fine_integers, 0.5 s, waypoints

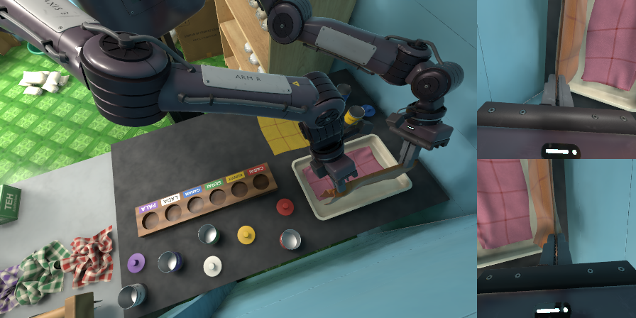R 647 66 148, 55 3 -84, 79 -36 50, 3. L 727 242 147, 42 -29 -86, -79 36 -50, 3. Base. Camera 621 -205 693, -36 23 -91, 68 73 -8
64685,6637,14807,22601,15719,6998,315,72685,24225,14658,-15104,24117,-7205,289,0,0,0

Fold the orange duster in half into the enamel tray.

65972,6256,13807,22311,15629,7143,0,73962,24127,14058,-14946,24066,-7666,0,-8,8,0
